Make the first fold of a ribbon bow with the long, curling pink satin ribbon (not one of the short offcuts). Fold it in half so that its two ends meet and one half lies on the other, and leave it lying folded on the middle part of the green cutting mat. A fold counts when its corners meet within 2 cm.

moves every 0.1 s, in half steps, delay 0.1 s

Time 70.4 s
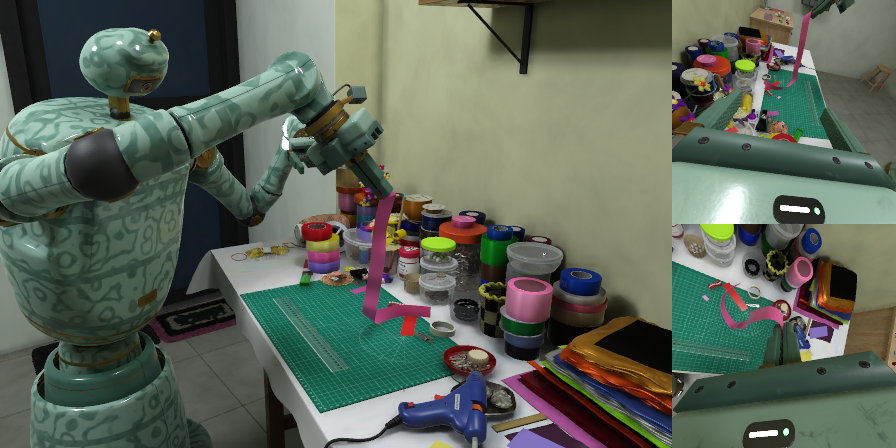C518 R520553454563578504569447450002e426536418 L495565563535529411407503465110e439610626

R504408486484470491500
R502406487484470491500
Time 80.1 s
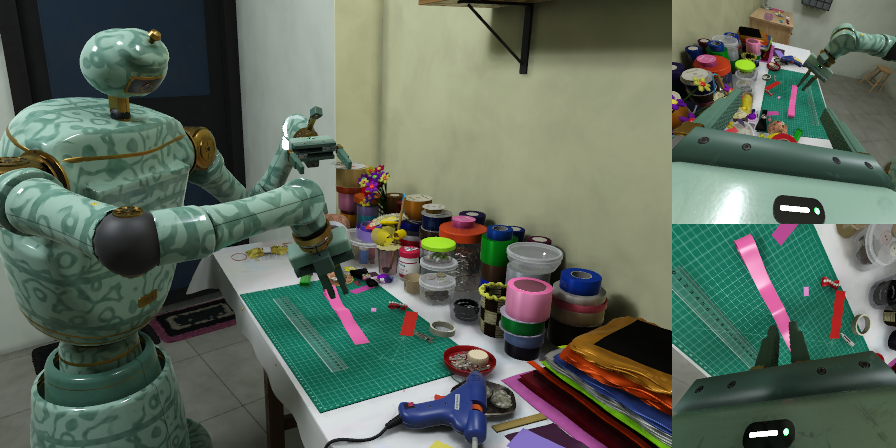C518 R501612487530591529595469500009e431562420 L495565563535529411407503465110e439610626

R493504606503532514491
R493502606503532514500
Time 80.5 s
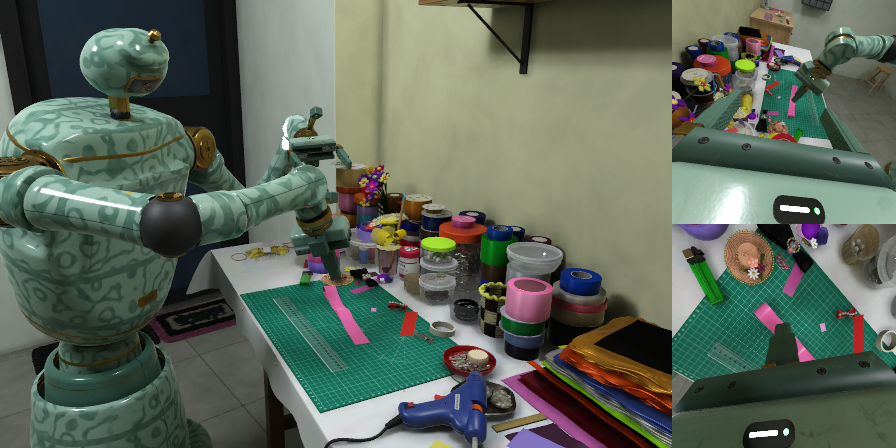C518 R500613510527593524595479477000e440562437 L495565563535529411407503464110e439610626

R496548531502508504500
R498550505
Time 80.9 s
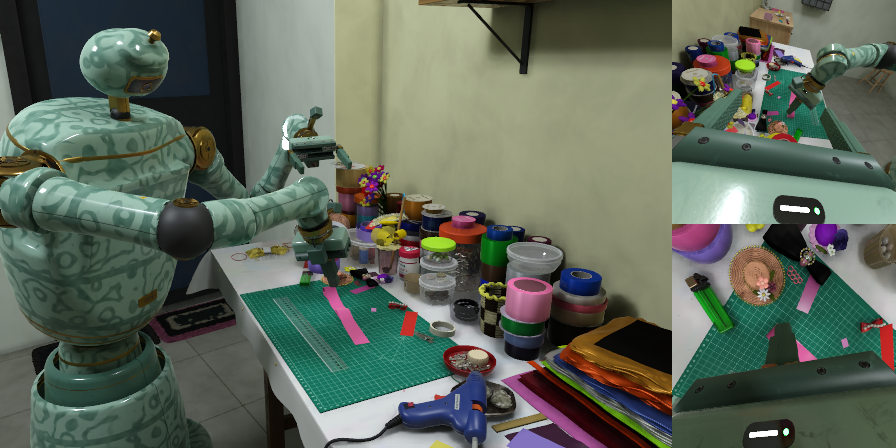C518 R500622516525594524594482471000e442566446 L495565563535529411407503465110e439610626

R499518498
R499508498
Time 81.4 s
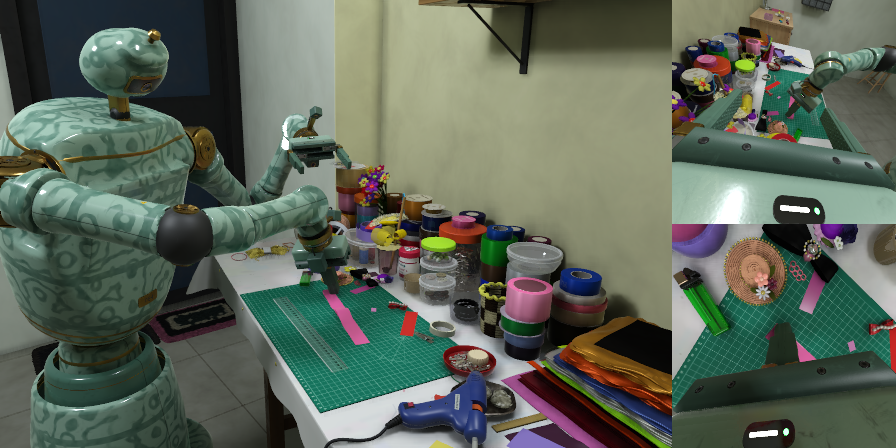C518 R500625516525594524594482471000e441569446 L495565563535529411407503465110e439610626

R500474500500500500510
R497452499500500500506
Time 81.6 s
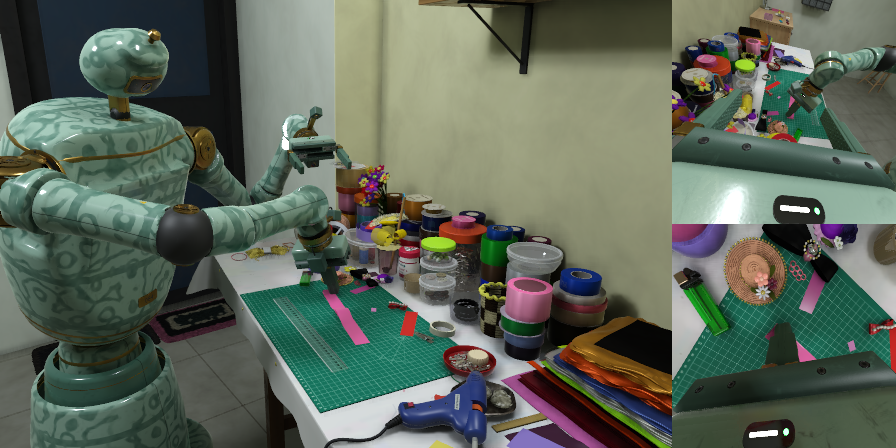C518 R500624516525594524594482471000e441568446 L495565563535529411407503465110e439610626

R494436497500500500540
R483422493500500500540
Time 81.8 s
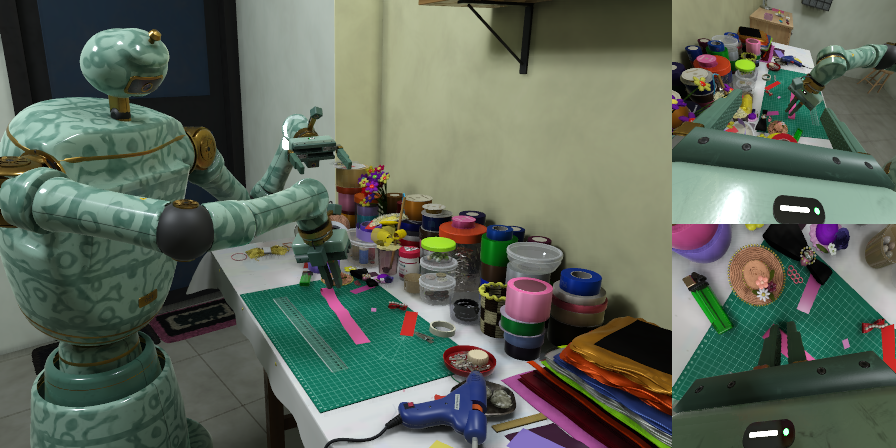C518 R500620516525594524594482471002e442566445 L495565563535529411407503465110e439610626

R473412487500500500540
R468408483500500500540e493450470
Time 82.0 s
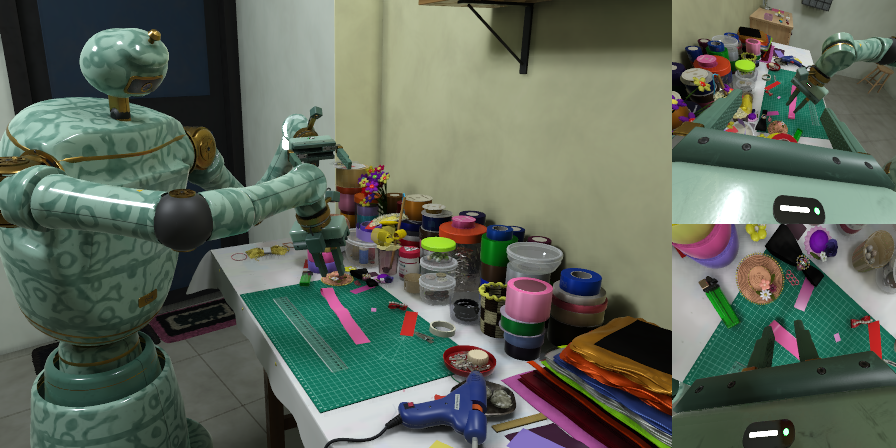C518 R498612516525594524594482471043e442561443 L495565563535529411407503465110e439610626

R467408484500500500540e490452473
R470426486500500500528
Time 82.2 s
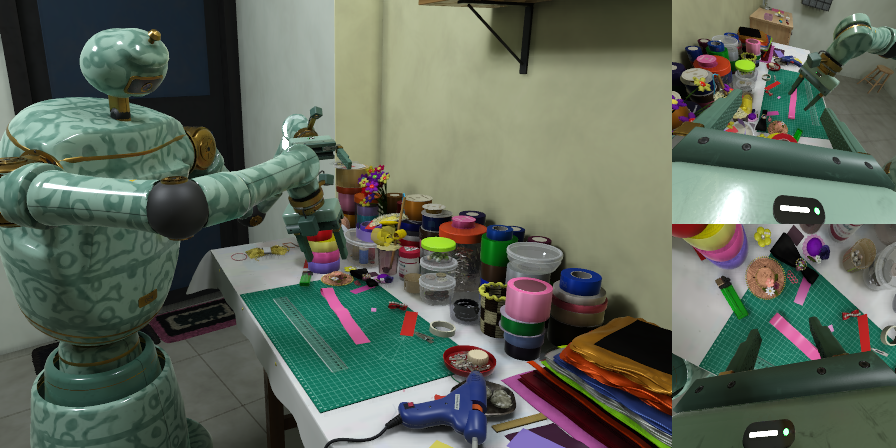C518 R495602514526594524594482471082e441555440 L495565563535529411407503465110e439610626

R478446489
R488472495
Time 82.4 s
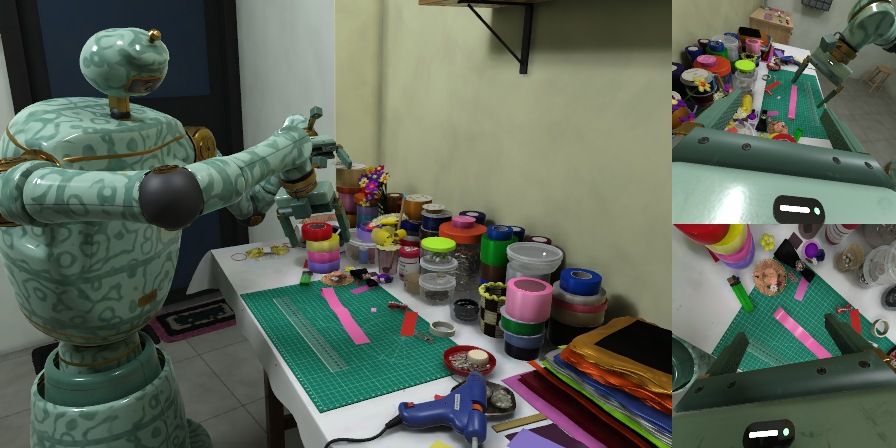C518 R492594512526594524594481471110e440551437 L495565563535529411407503465110e439610626

hold
R498498501
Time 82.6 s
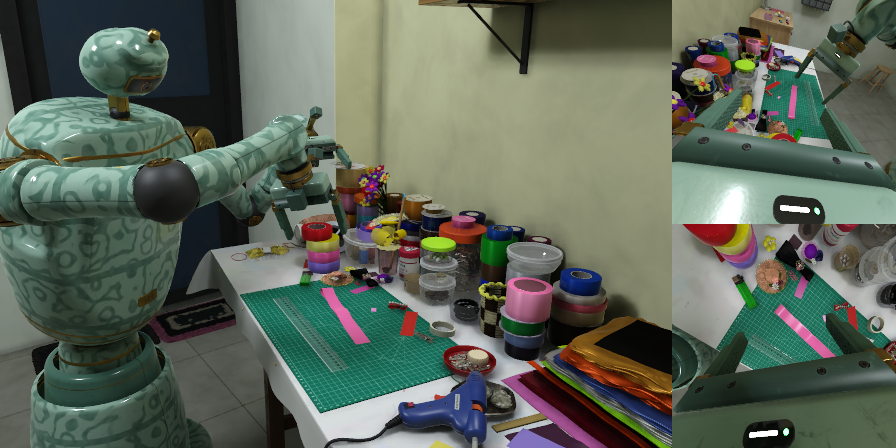C518 R490591511526594524594481471110e439549436 L495565563535529411407503465110e439610626

hold
hold
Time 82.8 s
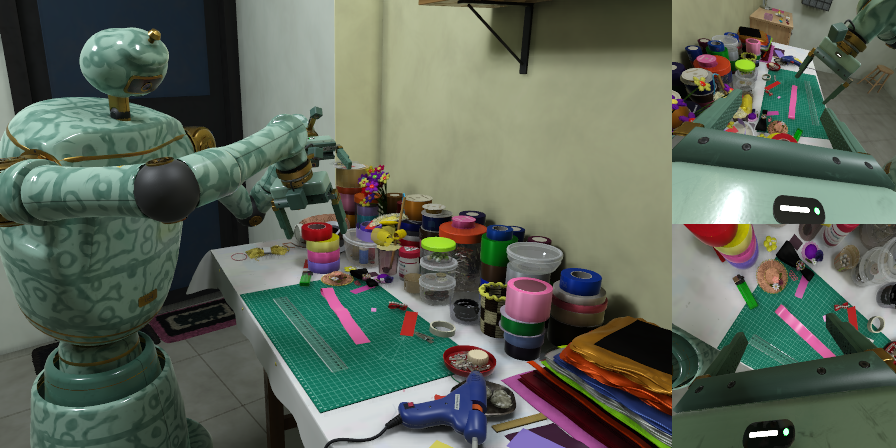C518 R490591511526594524594482471110e439549437 L495565563535529411407503465110e439610626

hold
hold
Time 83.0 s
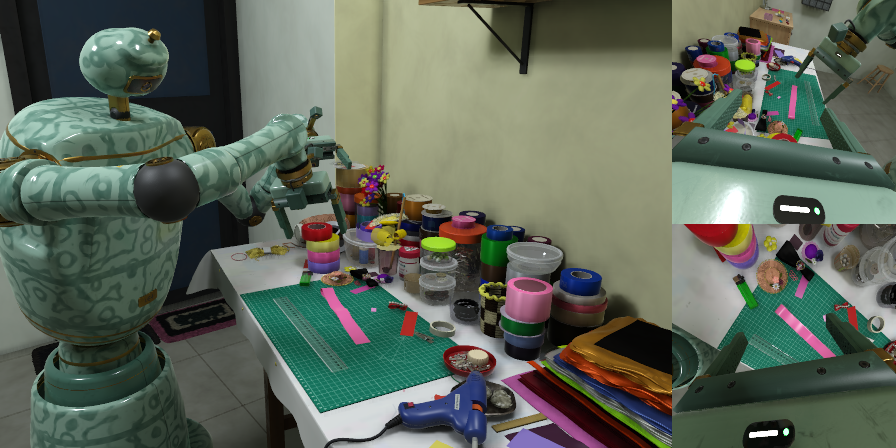C518 R490590511526594524594482471110e439549437 L495565563535529411407503465110e439610626

hold
hold
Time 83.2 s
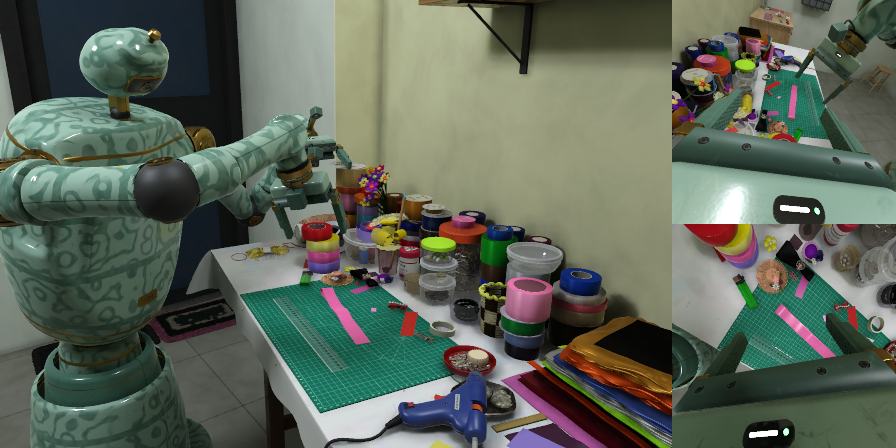C518 R490590511526594524594482471110e439549437 L495565563535529411407503465110e439610626

hold
hold
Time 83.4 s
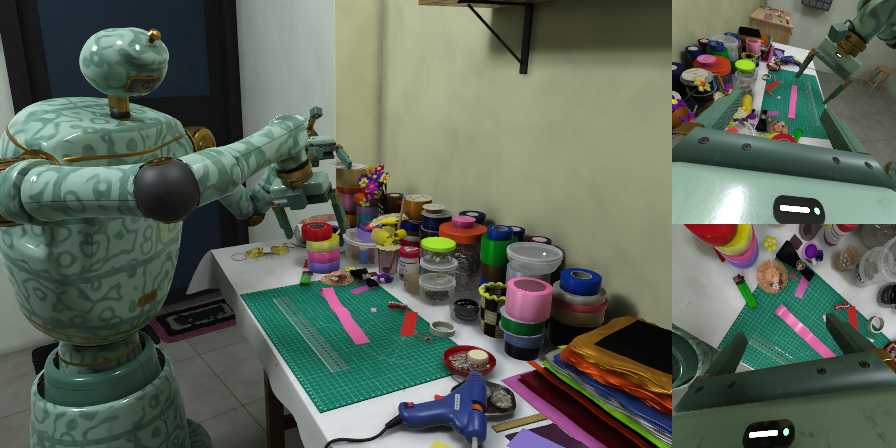C518 R490590511526594524594482471110e439549437 L495565563535529411407503465110e439610626

done
